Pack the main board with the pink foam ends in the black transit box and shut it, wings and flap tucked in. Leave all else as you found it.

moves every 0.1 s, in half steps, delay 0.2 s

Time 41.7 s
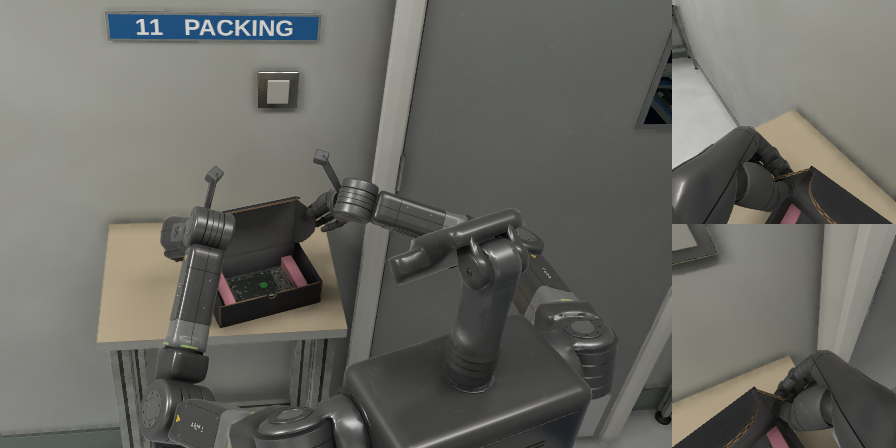C539 R504753563437574524551516585000t515541625i521553625m505555625r488557621l472552609e598732518 L451753541526573563596484480000t514461624i519449625m504446624r487443621l472450610e457758439

R487500481502536504500 L522500499504464498500
R485500483502536504500 L524500499504466498500e521492523
R485500485500532504500 L522500501504468498500e509484520
R483500485500526504500 L520500501504474498500e509484520
R486500489500518504500 L516498503502482498500
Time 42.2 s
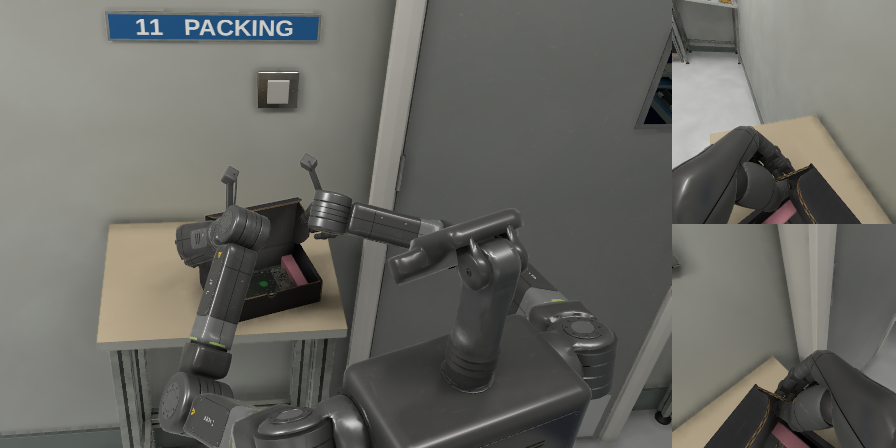C539 R503754561445571543573517566000t515541624i521554625m504555625r488556621l472552609e587733516 L455754540506571570598483509000t515460624i522448625m504446624r488444621l472450610e464760444

R490500490500512502500 L514498501502490498500
hold
R494498494 L508498502500500500500
hold
hold
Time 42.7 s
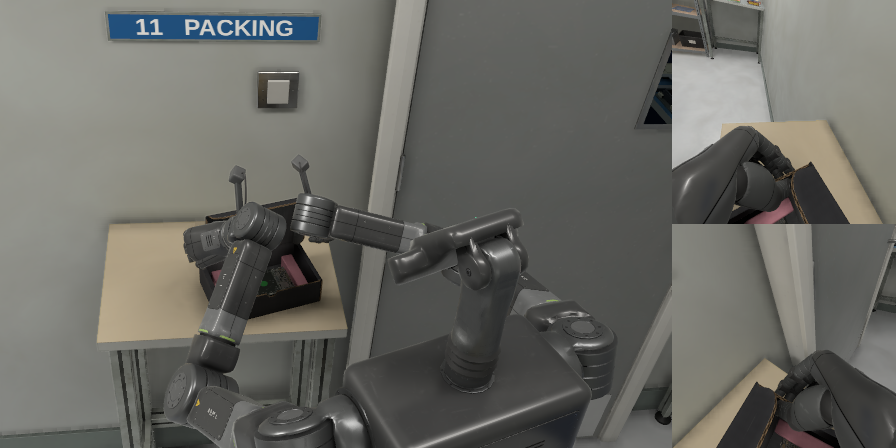C539 R502754560450570551581518555000t516542624i521555625m504555625r488556621l472552609e580733514 L456754540498570571596481521000t516460624i522448626m504446624r488445621l472450610e466758447

R494500492502496502500 L510498502502502500500t503480492i498516493m500503500r500502499
R494502490504494504500 L512500500506500502500
R497504484508494506500 L516504493510500504500
R499506482512496505500t501521491i499486494 L516506489512502505500i495514494m500504499r500501500
R501510476516496509500 L517510483516504509500
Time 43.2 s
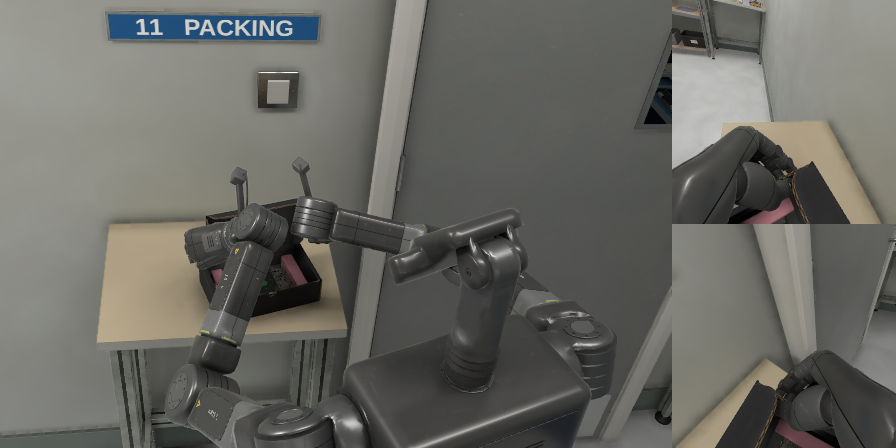C539 R501754559449569552581518556000t516542624i521556625m504555625r488556620l472552609e580733514 L456754540496569572596482522000t518460624i526448626m504446625r488445620l472450610e466759447

R501516472520496511500 L517512481522504511500i494515493
R505520470522496511500 L519516479524504511500t500481492i495517492m501504498
R505522470524496511500e517550487 L519520479526502511500
R505524472524496511500e515560479 L517522479524502511500i498516493m501505498r500501499
R505528472524496511500e515566475 L517524479524504511500
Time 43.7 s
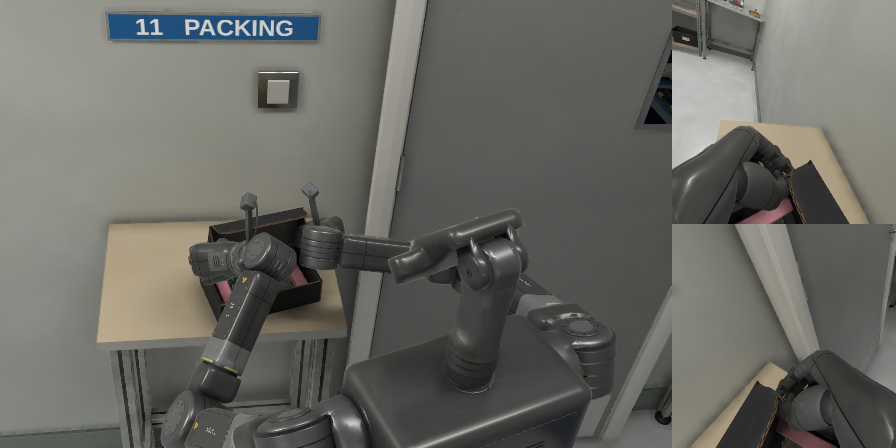C539 R504757555444554563579513559000t516542624i521555625m504555625r488556620l472552609e586741513 L459757535491554584597486520000t517460624i524448626m504446625r487445621l472450610e465768436

R505528476524496511500e517562473 L517524481524504511500
R507530478522498509500e517560473 L515528481522504511500i496517492
R507526484518498507500e517550475 L511526486518502509500
R507524488514498505500e517540479 L507522488514502507500i496516493
R510520492510496506500e517530481 L506516492510502506500
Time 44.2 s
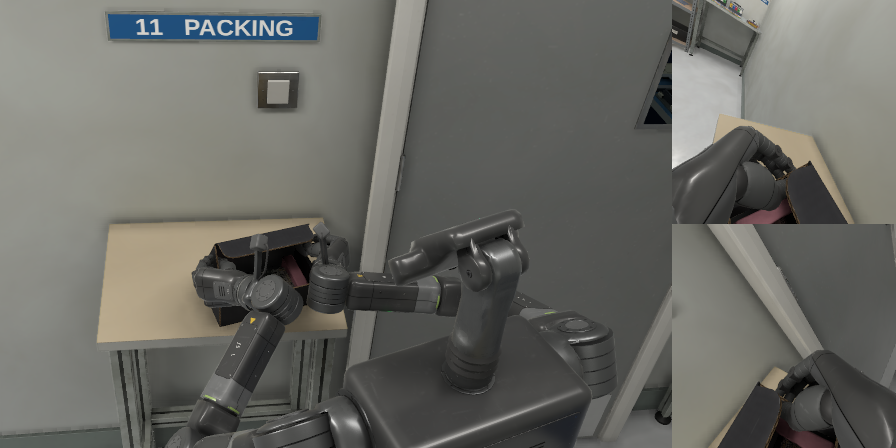C539 R506762550440536572579508561000t516542624i521555625m504555625r488556620l472552609e590755507 L460762530487536592598491518000t518461624i527449625m504446625r487446620l472450610e465776425

R510518494506498504500e515526485 L504512492508504506500
R506512496504498502500e510516490 L504506496t499478491i492515493m500502499r500499501
L502504496
hold
Li501514494r500501500
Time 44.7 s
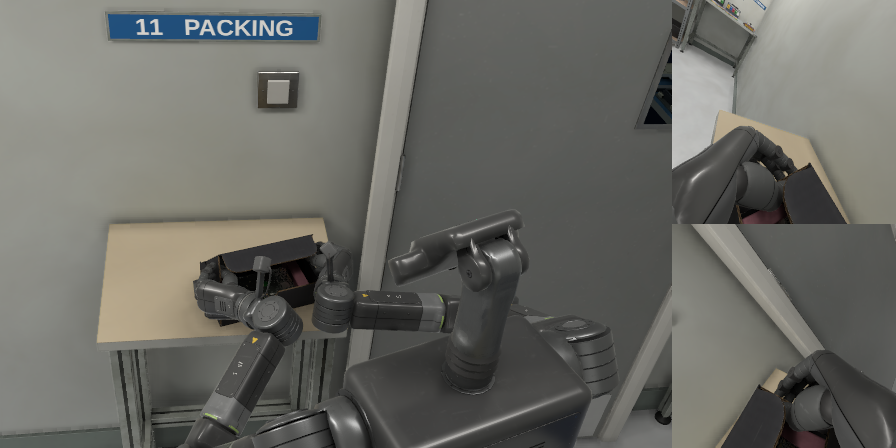C539 R507765549439529573578507562000t515541625i521554624m504555625r488556621l472552609e592760504 L461764529487530595598493516000t516462624i521449625m504447625r487446620l472450610e465778421

hold
Rt501512496i499494498m500497499
Rt499500500i500499500m500499500
Rt500499500i500501500m500501500r500501500l500501500
Rt500499500i500502500m500502500r500502500l500502500
Rt500499500i500503500m500503500r500503500l500503500
Rt500498499i500503500m500503500r500504500
Rt500490499i500509500m500508500r500509501l499511500
Rt500486500i500514501m500513500r500513501l498518500
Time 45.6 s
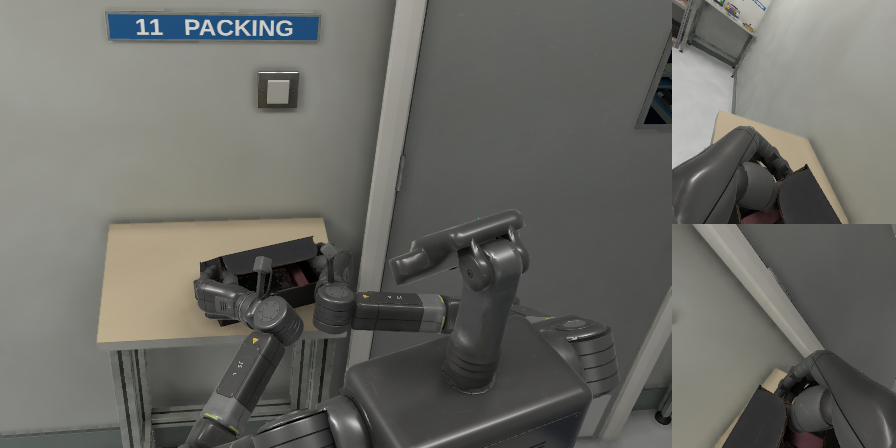C539 R508765549438530573578507563003t515538625i521556625m504557626r488557620l474553609e593760504 L461765529487529595599493516000t515462624i519449625m504447625r487446621l472450610e465778421

Rt500483500i500518501m500516500r500517501l499517500
Ri500512501m500510500r499511500l500511500
Ri500505500l500508500
Rr499500500l500505500
Rr500499500
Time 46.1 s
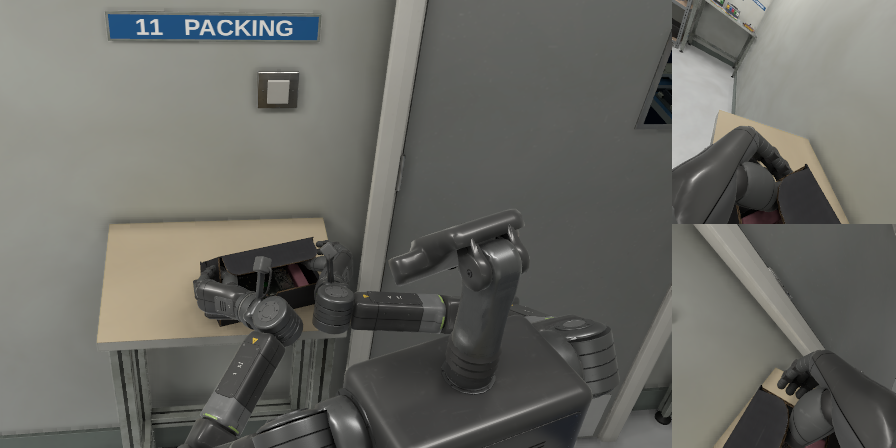C539 R507765549438530573578507563038t515521625i521574626m504574626r488576622l472572609e593760504 L461765529487529595599493516000t515462624i519449625m504447625r487446621l472450610e465778421

hold
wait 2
R504498494
R509496488e506512494
R517496477e511522486
R523496467e515534477
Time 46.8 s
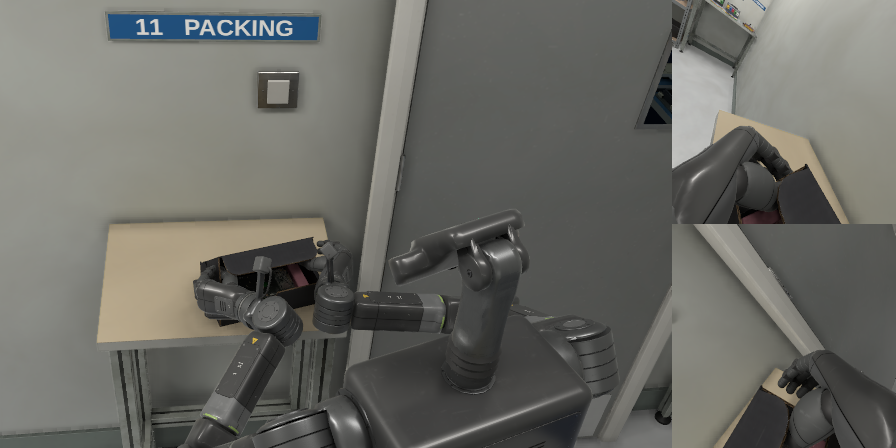C539 R508765549438530573577507563041t515519624i521575626m504575626r487576621l472577609e593760504 L461765529487529595599493516000t515462624i519449625m504447625r487446621l472450610e465778421

R530496455500498498500e523540469
R538496442500492496500e534548463
R540490446500484492500e547542464
R534488457497474486500e557530474
R525482473499468482500e560508492
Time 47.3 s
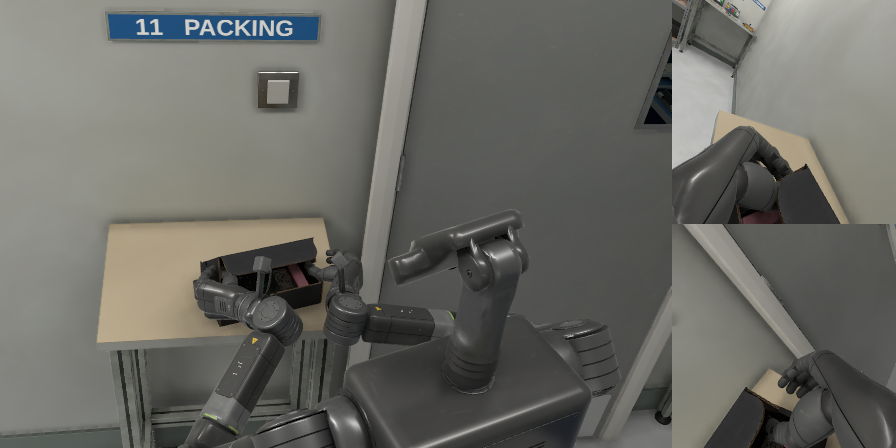C539 R513765540437531571576506564041t515519624i521575626m504575626r487576621l472577609e598768498 L461765529487530595599493516000t515462624i519449625m504447625r487446621l472450610e465778421

R515480483499464480500e556488510
R508474490499464482500e551474524 Lt502479492i501515493r500501500
R504464494497464482500e545464530
R500458496497464482500e537456534
R498452496497464480500
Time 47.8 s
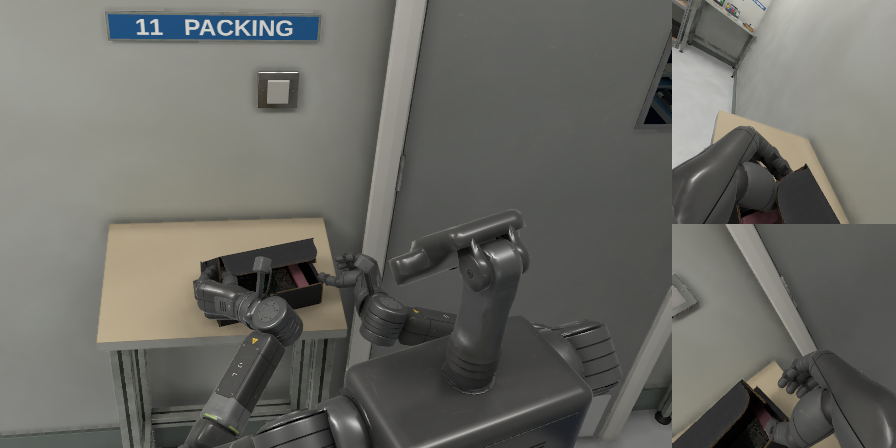C539 R518761533426542553558498582041t515519624i521575626m504575626r487576621l472577609e611769497 L461765529487530595599493516000t515461624i519449625m504447625r487446621l472450610e465778421

R496452496497462480500
R494452496497462480500
R492460498497464480500
R488466500499464480500
R482472505499464480500e515448525
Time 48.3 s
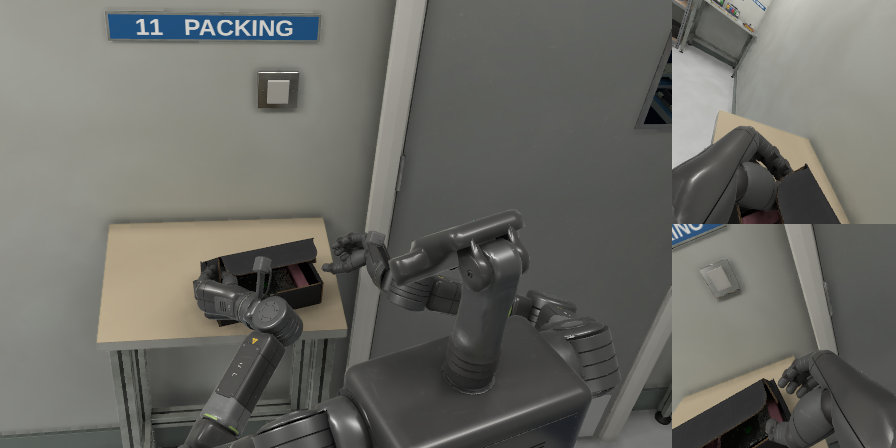C539 R517750531422556526527492596041t515519624i521575626m504575626r487576621l472577609e620756507 L461765529487530595599493516000t515461624i520449625m504447625r487446621l472450610e465778421

R474472509497464482500e505446526
R466474511497464482500 Lr501502499
R458476512497464480500
R454480512497464480500
R453482514497464480500
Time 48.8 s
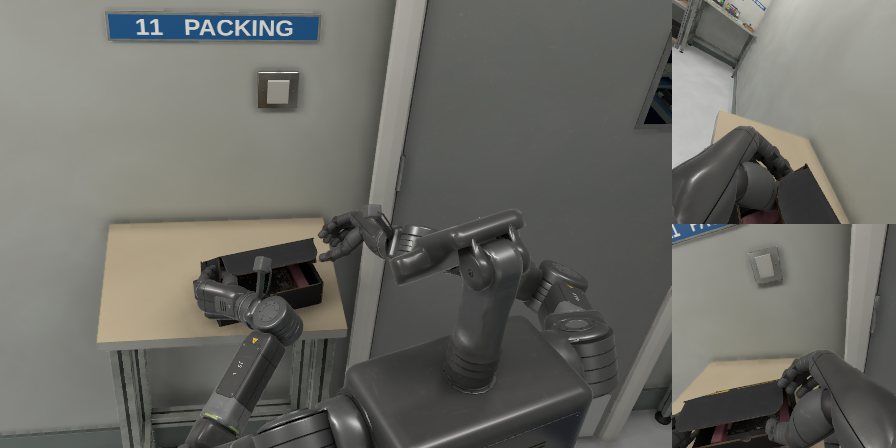C539 R512744532427569502495492600041t515519624i521575626m504575626r487576621l472577609e619744513 L461765529487530595599493516000t515461624i520449625m504447625r488447621l472450610e465777421

R451488514497464482500
R448490510499464482500
R446498508499464482500
R444500506499464480500
R444504506497464480500
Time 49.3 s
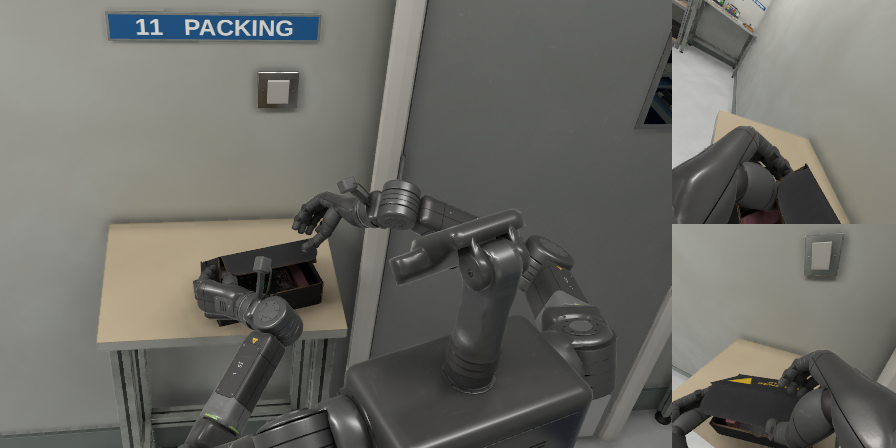C539 R501742534440578482468497595041t515519624i521575626m504575626r487576621l472577609e611737516 L461765529487530595599493516000t515461624i520449625m504447625r488447621l472450610e465777421

R446506504497466482500
R452514502499472486500
R462522500500482490500
R476526497500490496500
R490524496
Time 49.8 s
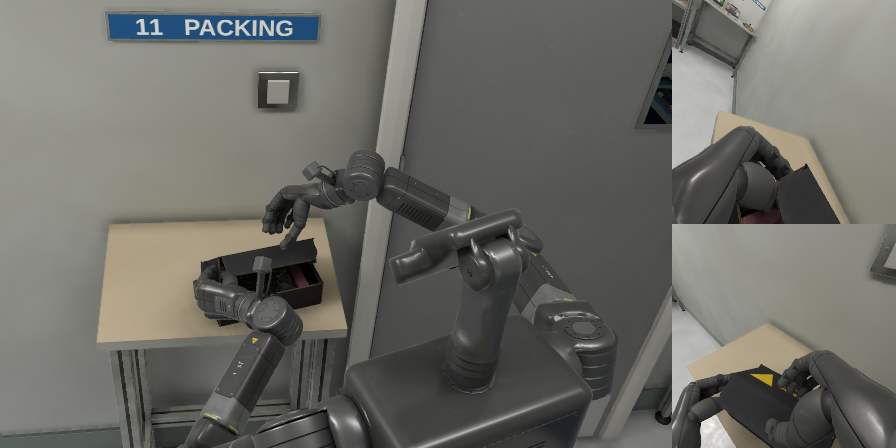C539 R489744535461585466442506582041t515519624i521575626m504575626r487576621l472577609e595730518 L461765529487530595599493516000t515462625i520449625m504447625r488447621l472450610e465777421

R498518498502498500500e502504500
hold
R502500500
hold
hold
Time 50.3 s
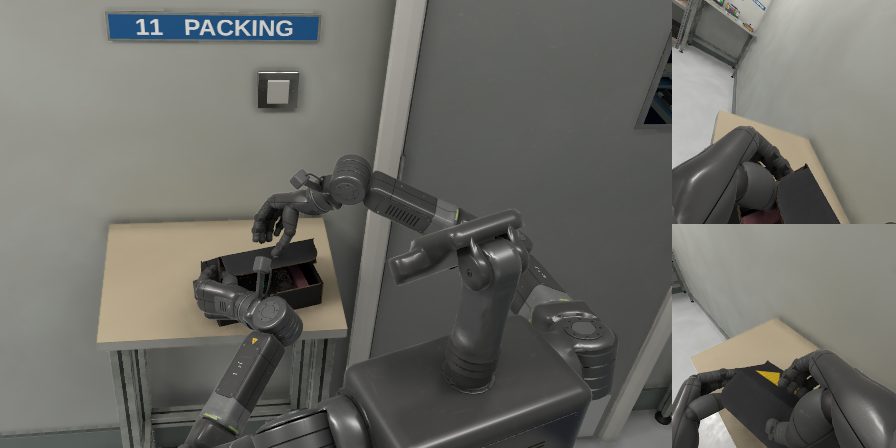C539 R486749535464586465438507579041t515519624i521575626m504575626r487576621l472577609e592730517 L461765529487530595599493516000t515462624i520449625m504447625r488447621l472450610e465778421

R502504496502502502500 Lt501489496i500507497m500501499r500501500
R500510494502504502500 Lt500501500i500501500m500501500r500501500
R500514492504506504500 Li500499500m500499500r500499500l500499500
R500510492504506504500 Lt500501500i500498500m500498500r500498500l500498500
R502506494 Lt500501500i500498500m500497500r500497500l500497500
Lt500502500i500497500m500496500r500496500
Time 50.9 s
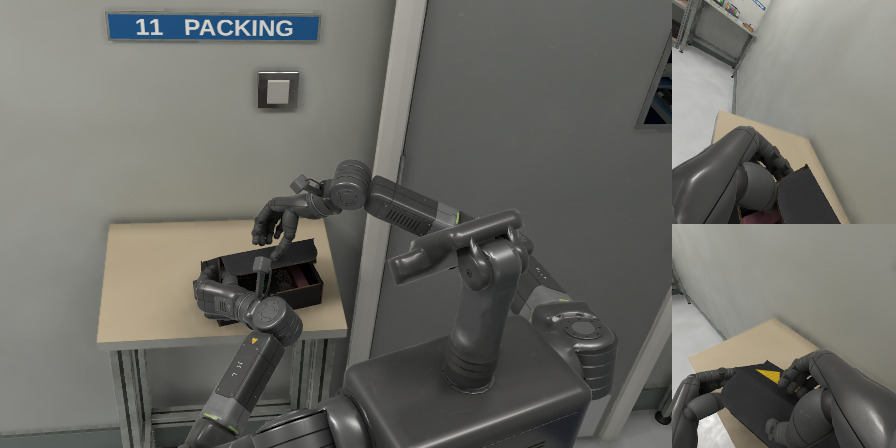C539 R485751534462586467440505580041t515519624i521575626m504575626r487576621l472577609e593732517 L461765529487530595599493516001t515464625i520448625m504447625r488447621l472450610e464778421

L502498492t500507499i500491499m500493500r500492500l499486500
L503498482498502502500t500505499i501491500l499486500e490498488
L509496466498506502500m500495500l500490499e481500473
L514496453496512504500t500501500r499498501l500495500e474500457
L518498441496516506500l500499500e470500441
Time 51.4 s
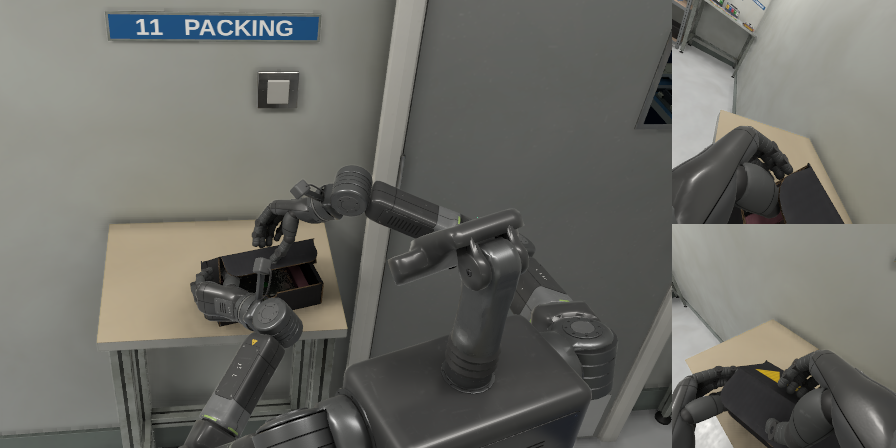C539 R485752534461586469441503581041t515519624i521575626m504575626r487576621l472577609e594733517 L461765528487531594599494515014t515469624i520440625m504439625r488439621l472438610e464778420

L517500435494522508500e461494432
Rm499500499 L512500441492526508500e451484430
L502496454490532510500
L489490468491532512500
L479488477491532512500
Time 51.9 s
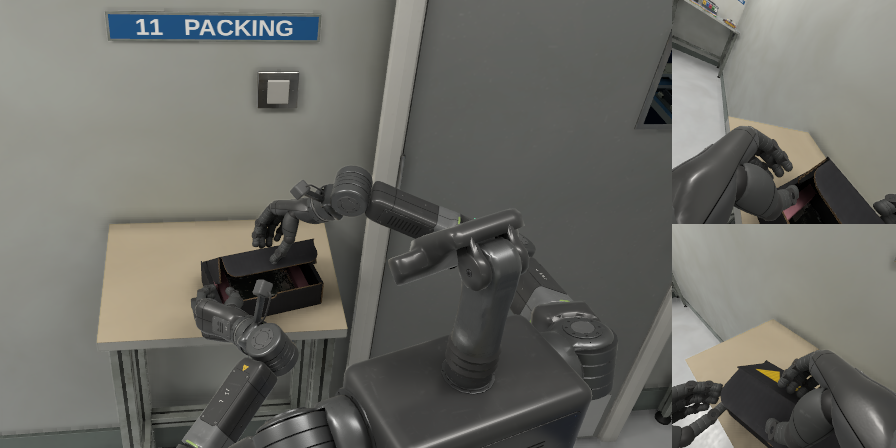C539 R486752534461586469441503581041t515519624i521575626m504575625r487576621l472577609e594733517 L465766515499534594600499501018t515470624i521437625m504437625r487437622l473434609e456777406

Rm501500501 L475486483492528510500
L475486487494522506500
L482488491494516504500
L488490495496510504500
hold
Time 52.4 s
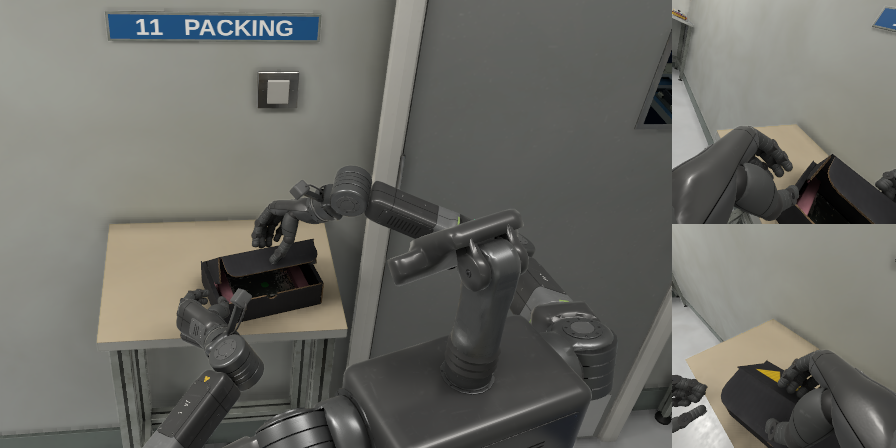C539 R485752534461587468441503581041t515519624i521575626m504575625r487576621l472577609e594733517 L461764509518542589597506477018t515470624i521437625m504437625r487437622l473434609e442766393

Rm500499500
hold
hold
R504502498502500502500m499499499 L500496500500504502500t500495500i500505500m500504500r500506500l500505500
R504504494506500504500t499500500 L498494502498506502500
R508510490510500506500 L492490506496514504500i500505500m500504500r500506500l500505500
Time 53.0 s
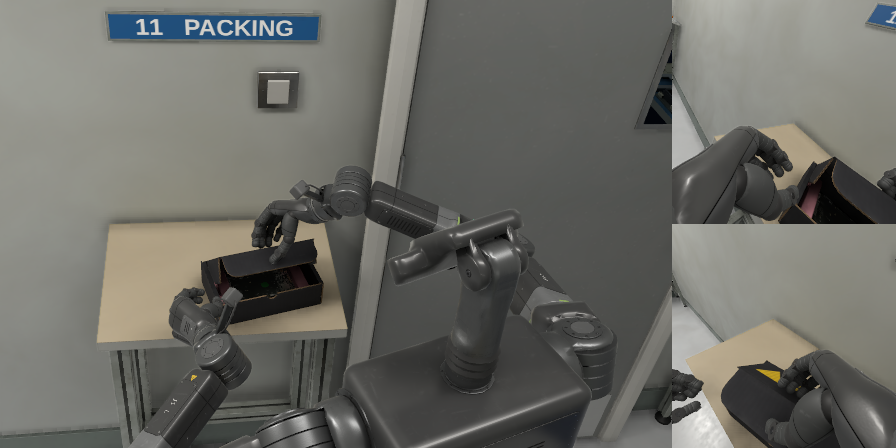C539 R485752534461587469441503581041t515519624i521575626m504575626r487576621l472577609e594733517 L459763508522544587596508472017t515470624i521437625m504437625r487437622l473435609e440763391

R507514488512500509500 L491486512494520506500t500496500i500505500m500504500r500506500l500505500
R509516488514500511500 L485482521490528510500t500496500i500505500m500504500r500506500l500505500
R509518488514500511500m500499500 L485480527491532512500i500506500m500504500r500505500l500505500e462438508
R509516488516500511500 L483480533489534512500t500496500i500505500m500504500l500505500
R507518488516500511500 L483484535489536512500t500496500m500504500
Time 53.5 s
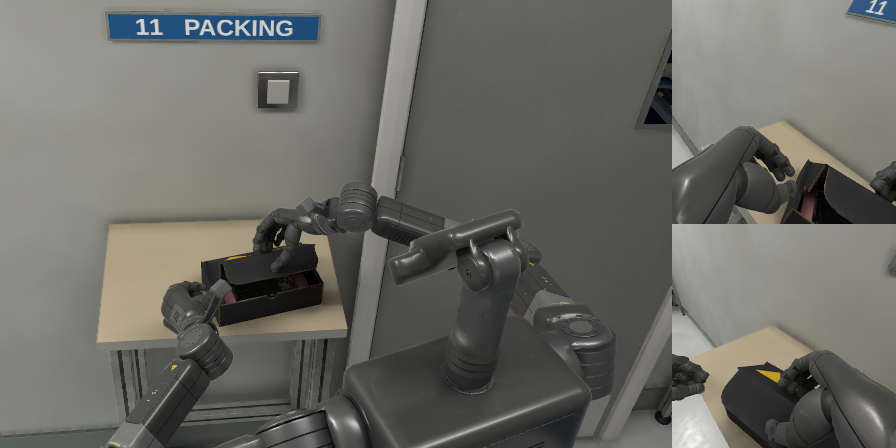C539 R486755532455586477441491581041t515518625i521575626m503575625r487576621l472577609e598737516 L457761511533549581590511457003t515463624i521446626m504444625r487447622l472443609e435756390

R507516488516500511500m501499501 L484484539489536512500t499496500m500504500
R507516488514500511500 L484488541489536514500t500497499i500503499m500501500
R508512490510500510500 L490490550489538514500t501490496i500507497m500502499
R506508492508500508500t500501499m500499500 L499492562489538512500t502482493i499511496m500504498
R504504496 L511492576491536512500t501490497i499506498m500502499
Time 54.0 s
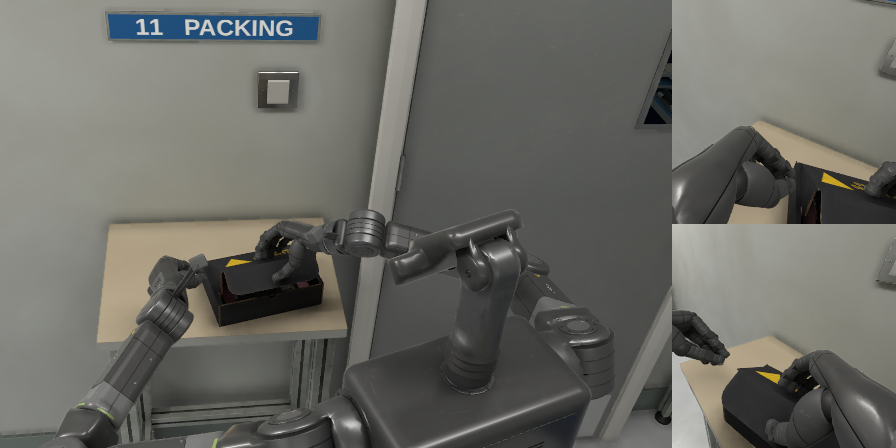C539 R487759530447584488443476579041t515518625i521575626m504575626r487576621l472577609e603744514 L453758520548561563572514432000t515459624i521449626m504448625r487449622l473447609e428742396

L521494583491536512500t501498500i499503499m499500500
Rt500501500 L534494587489536514500t501499499
Rm500499499 L544494584489536514500t501498499i500503499
L557496574489536514500m501500500
L562506557491534512500i501501499m501500500
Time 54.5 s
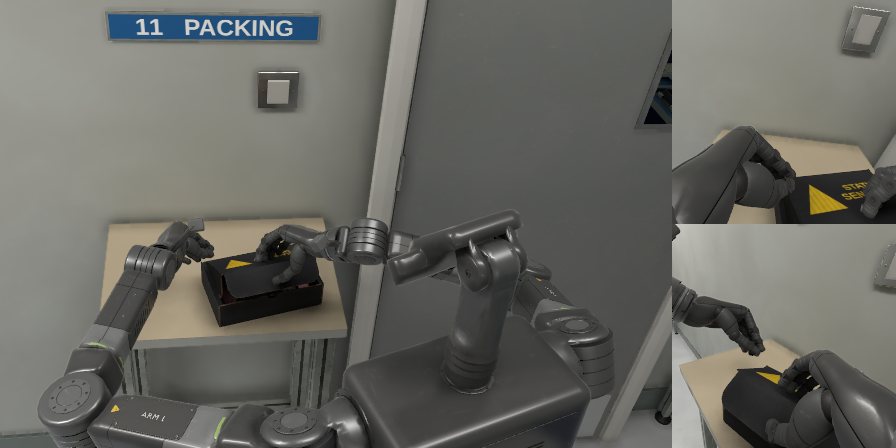C539 R487760529445583490444472578041t515519624i521575626m504575626r487576621l472577609e605746513 L457758538558571541546513412000t514459624i521450626m503449625r487449622l473447609e429732416

Rm499499500 L562518539492528510500e541496570
L555534526494522508500e536506553
Rr500499500 L539536514496514506500
Rt499501501 L524534507
Rm500499500 L512526500
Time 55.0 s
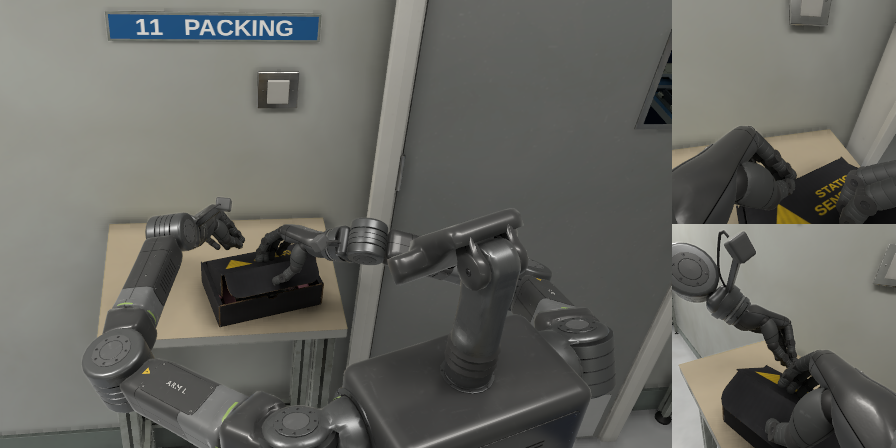C539 R488760529445583490444472578041t515519624i521575626m504575625r488576621l472577609e605746513 L471762549559578521522509403000t514460624i522451625m504449625r487449622l473447609e439731437

L506520496
L502510496t500497499i500499500
L502506496r500501500
hold
Rt499501499
Rm501500500
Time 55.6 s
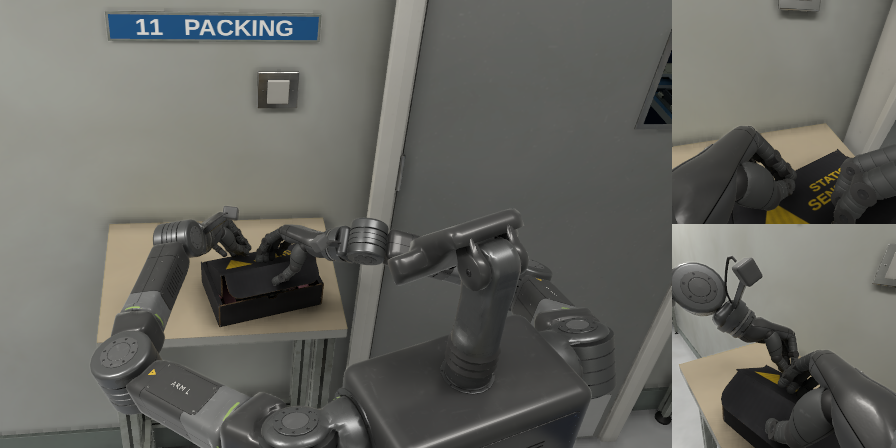C539 R488760529445583490444472578041t515519625i521575626m504574625r488575621l472577609e605746513 L473767550559578520521510403000t514460624i522451625m504449625r487449622l473447609e441734438

hold
Rt499500500
R500498500502500502500t499500500 Lt501497498
R500498500506500504500m499500500
R502500500512500507500 L502508496
R502502502519500513500
R500504506521500515500e515526487 L502510494
R500504510523500517500
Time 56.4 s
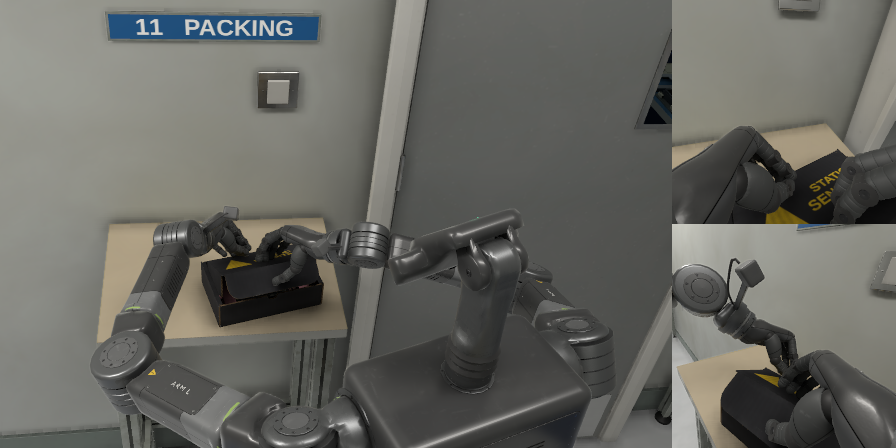C539 R488760529443582494445467576041t515518624i521575626m504574625r488575621l472577609e606747513 L473767550559578520521510403000t514460623i521451625m504449625r487449622l473447609e441734438

R498504512523500515500 L502512494
R497504512521500515500
R495502514519500513500t498504499 L502514494
R495502516514500511500
R497502516512500509500t498507499
